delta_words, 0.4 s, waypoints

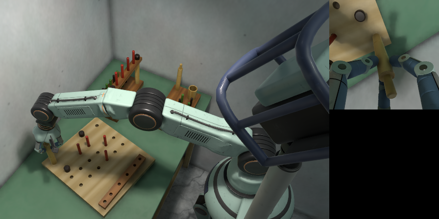R -381 1051 620, -20 98 0, -98 -20 -1, 20, tips 0 -18 147, 16 9 147, -15 9 147. Camera 1207, 6 78 62, 100 -7 0

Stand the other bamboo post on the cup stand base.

R up 6 close 18t500520489i474485481m527485481
